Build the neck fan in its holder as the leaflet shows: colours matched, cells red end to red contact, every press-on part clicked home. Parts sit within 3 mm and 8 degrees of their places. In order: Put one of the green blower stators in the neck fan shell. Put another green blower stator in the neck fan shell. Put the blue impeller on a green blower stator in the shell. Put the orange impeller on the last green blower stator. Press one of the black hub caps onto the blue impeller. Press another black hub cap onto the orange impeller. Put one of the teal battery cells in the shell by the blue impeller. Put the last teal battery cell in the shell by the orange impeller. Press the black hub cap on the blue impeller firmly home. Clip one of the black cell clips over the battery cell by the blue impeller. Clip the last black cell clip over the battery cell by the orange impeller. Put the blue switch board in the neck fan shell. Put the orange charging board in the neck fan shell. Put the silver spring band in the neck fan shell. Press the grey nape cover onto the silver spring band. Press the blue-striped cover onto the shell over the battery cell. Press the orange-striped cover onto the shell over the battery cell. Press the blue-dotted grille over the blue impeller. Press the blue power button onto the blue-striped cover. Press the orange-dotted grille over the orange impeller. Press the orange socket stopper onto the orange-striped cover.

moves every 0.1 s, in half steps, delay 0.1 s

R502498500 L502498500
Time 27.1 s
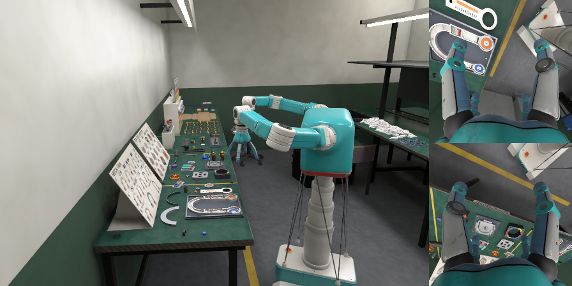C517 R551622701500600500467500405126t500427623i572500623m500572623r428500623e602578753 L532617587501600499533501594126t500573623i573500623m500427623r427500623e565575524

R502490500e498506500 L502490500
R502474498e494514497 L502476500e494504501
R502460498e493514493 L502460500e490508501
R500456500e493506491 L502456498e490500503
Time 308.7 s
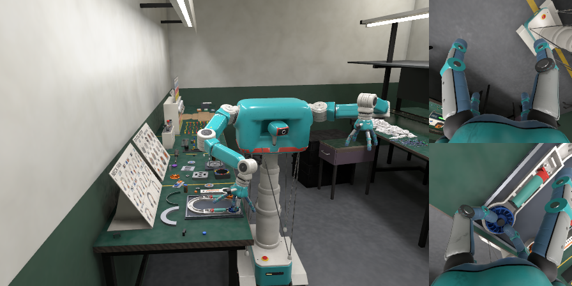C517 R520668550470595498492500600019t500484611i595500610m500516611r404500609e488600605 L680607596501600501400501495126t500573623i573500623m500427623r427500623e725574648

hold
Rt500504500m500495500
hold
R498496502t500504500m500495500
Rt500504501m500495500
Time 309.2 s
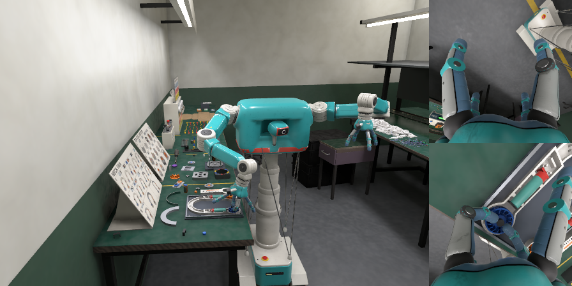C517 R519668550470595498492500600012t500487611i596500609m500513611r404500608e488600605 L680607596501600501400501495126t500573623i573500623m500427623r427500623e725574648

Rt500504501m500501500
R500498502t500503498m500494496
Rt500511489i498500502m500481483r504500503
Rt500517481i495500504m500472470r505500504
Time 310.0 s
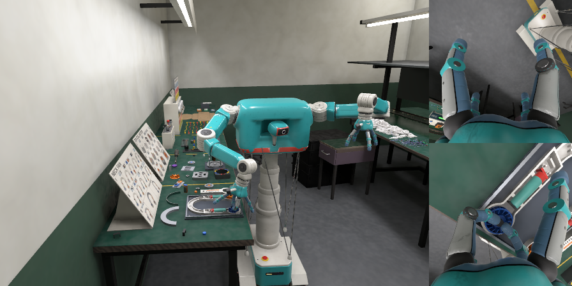C517 R519668550470595498492500600007t500490611i589500614m500511611r410500613e488600605 L680607596501600501400501495126t500573623i573500623m500427623r427500623e725574648

Rt500515486m500476478r506500504
Rt500513489i494500504m500479482r506500504
Rt500515486i494500503m500476478r506500503
Rt500518482i494500503m500473472r506500503
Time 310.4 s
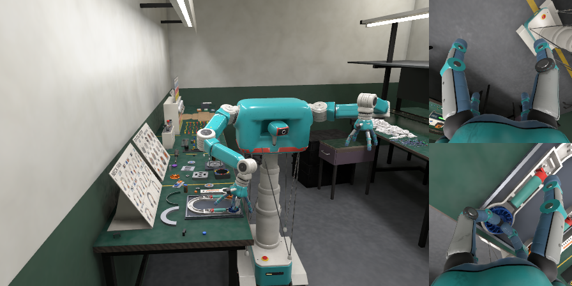C517 R519668550470595498492500600007t500490611i582500619m500511611r418500618e488600605 L680607596501600501400501495126t500573623i573500623m500427623r427500623e725574648

Rt500520480m500471468r506500503
Rt500520479i496500502m500471466r505500502
Rr504500502
hold
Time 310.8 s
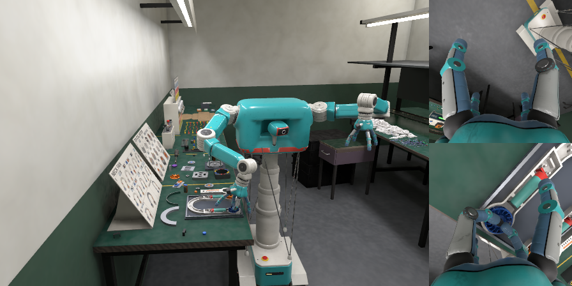C517 R519668550470595498492500600007t500490611i577500621m500511611r423500621e488600605 L680607596501600501400501495126t500573623i573500623m500427623r427500623e725574648

hold
Ri495500501r487500492
Rr483500489
Ri495500501
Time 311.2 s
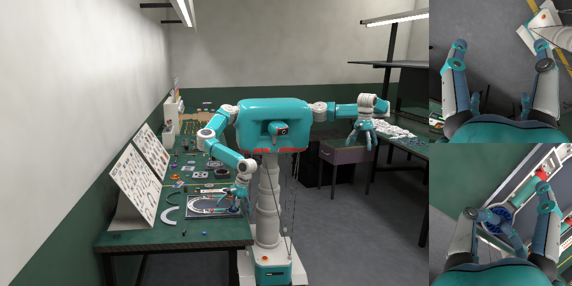C517 R519668550470595498492500600007t500490611i572500623m500511611r416500617e488600605 L680607596501600501400501495126t500573623i573500623m500427623r427500623e725574648

Ri494500501
Ri494500500
Ri494500500
Ri494500500r499500500
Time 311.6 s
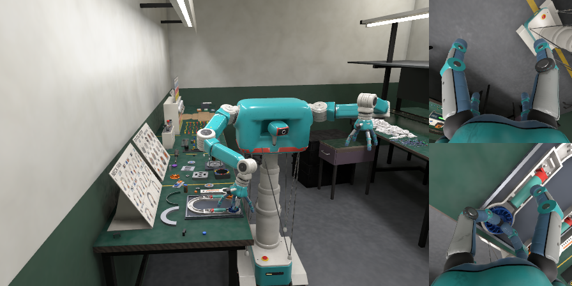C517 R519668550470595498492500600007t500490611i564500623m500511611r408500611e488600605 L680607596501600501400501495126t500573623i573500623m500427623r427500623e725574648

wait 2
R500500502501500492500
R500504502502500484500
R500506502502500480500
R500510502502500482500
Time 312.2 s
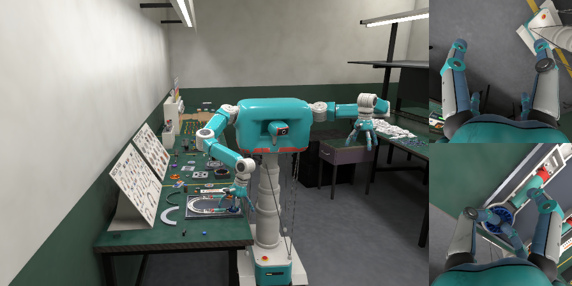C517 R519668550477597498493500600007t500490611i561500623m500511611r407500611e485600606 L680607596501600501400501495126t500573623i573500623m500427623r427500623e725574648

R500510502501500488500
hold
Ri495500501
Ri492500502
